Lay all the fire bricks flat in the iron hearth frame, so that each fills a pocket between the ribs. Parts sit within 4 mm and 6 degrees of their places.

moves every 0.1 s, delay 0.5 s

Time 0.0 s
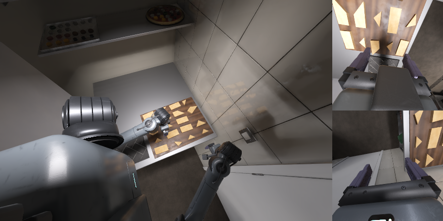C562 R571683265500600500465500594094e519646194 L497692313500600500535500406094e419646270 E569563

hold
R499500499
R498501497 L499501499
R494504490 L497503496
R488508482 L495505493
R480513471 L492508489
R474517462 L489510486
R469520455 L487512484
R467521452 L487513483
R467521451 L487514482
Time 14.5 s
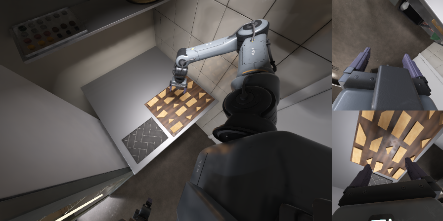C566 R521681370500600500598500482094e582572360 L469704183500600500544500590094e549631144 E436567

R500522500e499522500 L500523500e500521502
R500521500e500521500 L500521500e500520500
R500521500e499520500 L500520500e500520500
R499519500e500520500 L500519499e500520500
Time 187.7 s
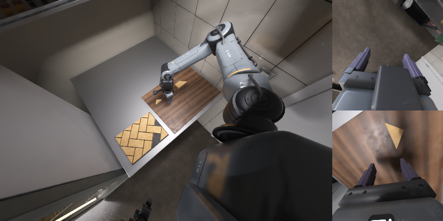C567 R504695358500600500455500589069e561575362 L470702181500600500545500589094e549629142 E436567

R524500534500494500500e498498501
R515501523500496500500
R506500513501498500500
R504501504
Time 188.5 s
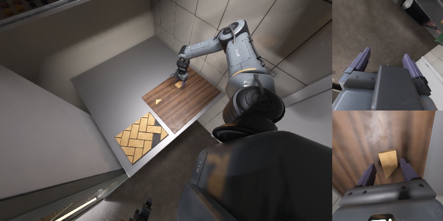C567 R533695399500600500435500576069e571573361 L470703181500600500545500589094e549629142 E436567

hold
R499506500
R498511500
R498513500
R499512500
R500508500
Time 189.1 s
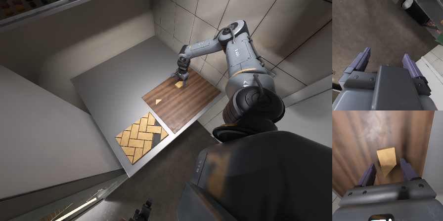C567 R534695400500600500434500575069e571574361 L470703181500600500545500589094e549629142 E436567

hold
hold
hold
R500500500500499500474
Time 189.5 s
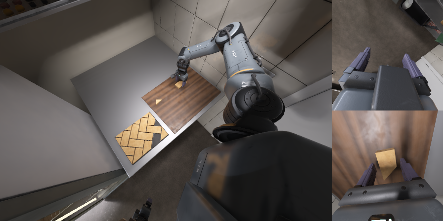C567 R533699400500600500434500575069e568575361 L470703181500600500545500589094e548629142 E436567

hold
hold
hold
hold
hold
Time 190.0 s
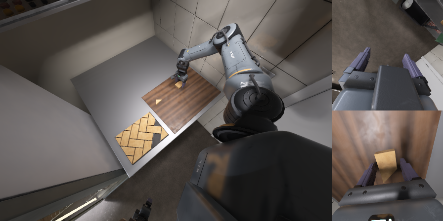C567 R533701400500600500434500575069e567576361 L470703181500600500545500589094e549629142 E436567

hold
hold
R500499500
R500496500
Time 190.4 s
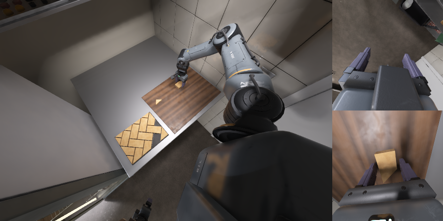C567 R533701400500600500434500575065e567576361 L470703181500600500545500589094e549629142 E436567

R500490499500501500500
R499482497500502500500
R495478490500506500500
R492481479499513500500
R487487466499520500500
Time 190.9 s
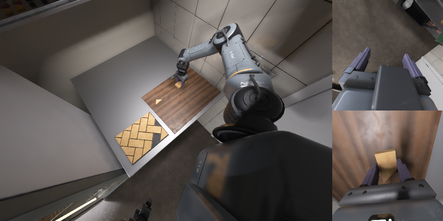C567 R533701400500600500434500575051e567576361 L470703181500600500545500589094e549629142 E436567

R481494454500526500500
R477498446500531500500
R477500441500534500500
R476500440499535500500
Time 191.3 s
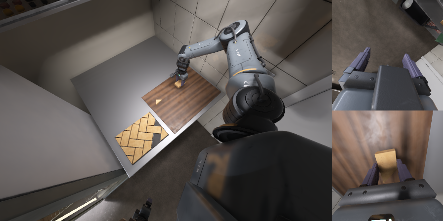C567 R531694397500600500439500579051e572573360 L470703181500600500545500589094e549629142 E436567

R476500440499535500500
R476500440500535500500e477505504
R476500440500535500500e470506504
R475499441500535500500e465509503
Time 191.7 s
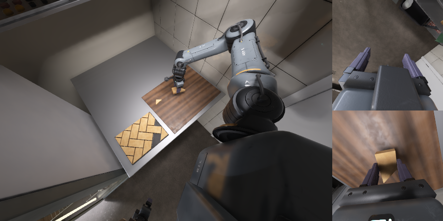C567 R523691376500600500477500597051e576572360 L470703181500600500545500589094e548629142 E436567

R476499440499536500500e461512501
R476500439499536500500e455515498
R476500440499535500500e450517494
R475500440500535500500
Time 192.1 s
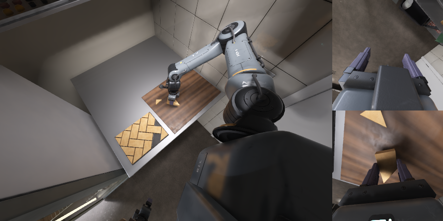C567 R512691349500600501529499596051e570574361 L470703181500600500545500589094e548629142 E436567

R476500440500536500500
R476502440500535500500
R477505443499533500500
R480507451499529500500e455520472
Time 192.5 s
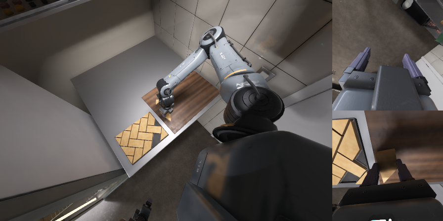C567 R501691323500600500573500568051e552579361 L470703181500600500545500589094e548629142 E436567

R485507462500524500500e465517474
R490506475500516500500e478513481
R495504486500509500500
R498501495500504500500
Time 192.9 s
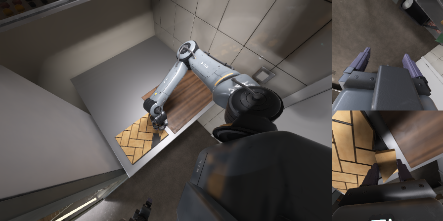C567 R490692297500600500597500522051e528589355 L470703181500600500545500589094e548629141 E436567

hold
hold
hold
hold
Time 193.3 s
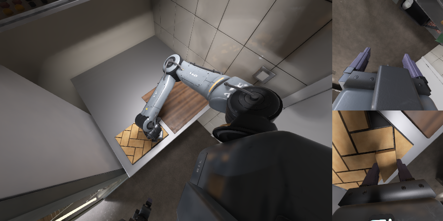C567 R484696282500600500600500494051e512597345 L473703181500600500543500590094e552630143 E436567

hold
R500503500
R499506501
R500509500
R500510500
R500510500
R500508500
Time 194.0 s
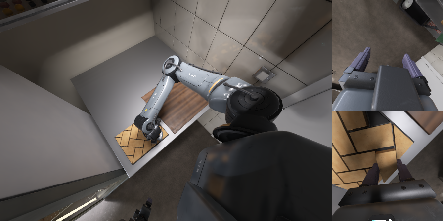C567 R483695281500600500599500490051e512598344 L470702181500600500545500589094e548629142 E436567

R500506500
R500504500
hold
hold
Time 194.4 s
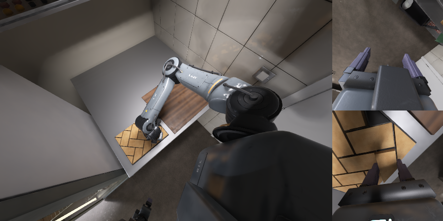C567 R483698282500600500599500490051e512600343 L470702181500600500545500589094e548629142 E436567

hold
R500500500500500500512
hold
hold
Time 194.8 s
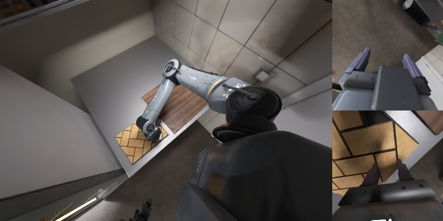C567 R483702282500600500599500490051e512601342 L470702181500600500545500589094e548629142 E436567

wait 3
R500499500
R500497500
R500493502
R500487504500501500500
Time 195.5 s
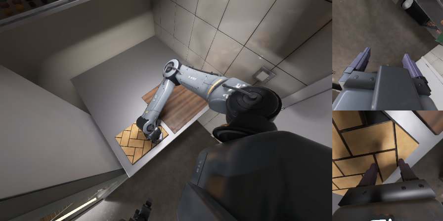C567 R483702282500600500599500490062e512601342 L470702181500600500545500589094e548629142 E436567

R500485513500503500500
R500487525500506500500
R500491540500510500500
R500495554500514500500
R500499563500517500500e538481523
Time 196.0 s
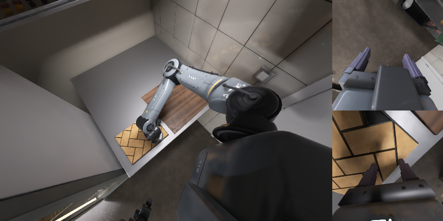C567 R483701282500600500599500490063e512600343 L470702181500600500545500589094e548629142 E436567

R500500567500518500500
R499500569500518500500
R500500570500518500500
R500500568500518500500
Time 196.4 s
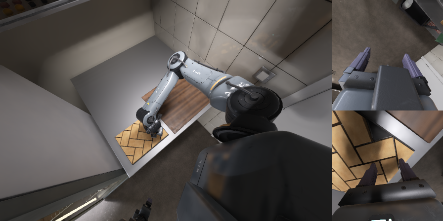C567 R483695292500600500598500481063e520595349 L470702181500600500545500589094e549629142 E436567

R500501566500517500500
R500501557500515500500e509492503
R500501545501512500500
R499500530501508500500
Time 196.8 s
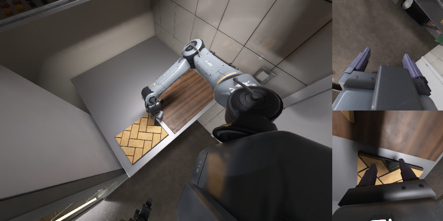C567 R484695321500600500589500455063e536588357 L470703181500600500545500589094e549629142 E436567

R500501515
R500500506500501500500
R500500502
hold
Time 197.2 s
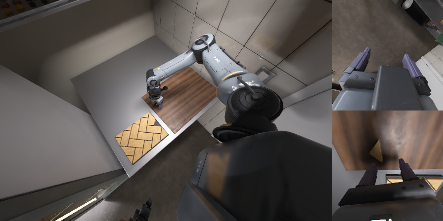C567 R484695350500600499575499434063e544584360 L470703181500600500545500589094e549629142 E436567

hold
hold
hold
R499506499
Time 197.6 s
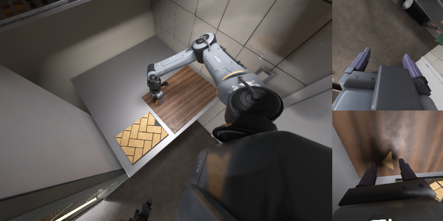C567 R484696358500600500570500429063e545584360 L470703181500600500545500589094e549629142 E436567

R499511499
R500514499
R500513500
hold
R500502500
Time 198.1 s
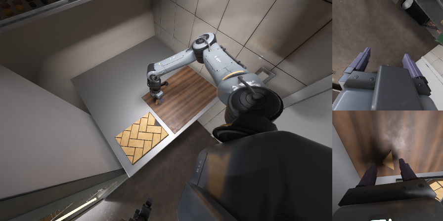C567 R484696359500600500570500429063e545584360 L470703181500600500545500589094e549629142 E436567

hold
hold
R500500500500500500463
hold
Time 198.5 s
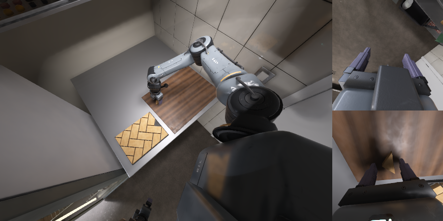C567 R484701358500600500570500429063e543587359 L470703181500600500545500589094e548629142 E436567

hold
hold
hold
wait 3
R500499500
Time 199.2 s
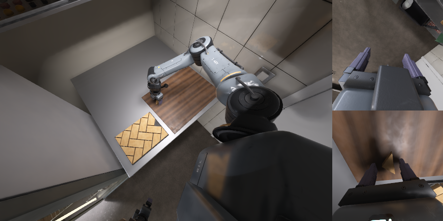C567 R484701358500600500570500429063e543587359 L470703181500600500545500589094e549629142 E436567

R500497500500500500493
R500494500
R500487498500499500500
R500480495500496500500
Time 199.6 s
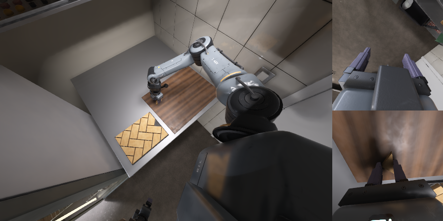C567 R484701358500600500570500429032e543587359 L470703181500600500545500589094e549629142 E436567

R499480489500490500500
R499484481500483500500
R500491470500474500500
R500496462500468500500
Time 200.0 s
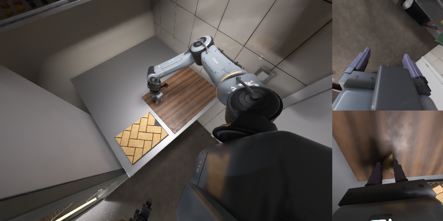C567 R484700358500600500570500429032e543586359 L470703181500600500545500589094e549629142 E436567

R499499458500464500500e488498499
R499500456500462500500
R499501455500462500500
R500502456499462500500
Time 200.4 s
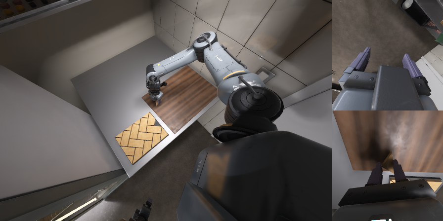C567 R484692352500600500583500444032e545583360 L470703181500600500545500589094e549629142 E436567

R500504457499463500500
R500507460500465500500e476506492
R500508467500472500500e477504492
R499507476500479500500e483505493
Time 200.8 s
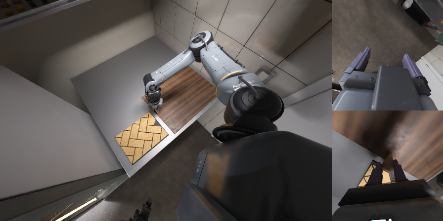C567 R483691336500600500599500489032e541582360 L470703181500600500545500589094e548629142 E436567

R500504486500487500500
R501502493500494500500
R500501498
hold
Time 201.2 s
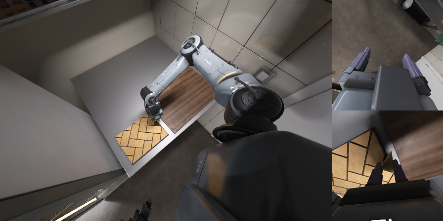C567 R483693315500600500587500549032e532585357 L470703181500600500545500589094e548629142 E436567

hold
hold
hold
R500503500
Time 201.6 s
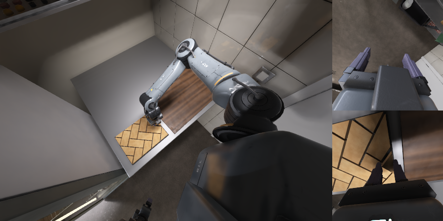C567 R483695309500600500578500563032e527587355 L470703181500600500545500589094e548629142 E436567

R500507500
R500510500
R500511500
R500510501
R500508500
R500506500
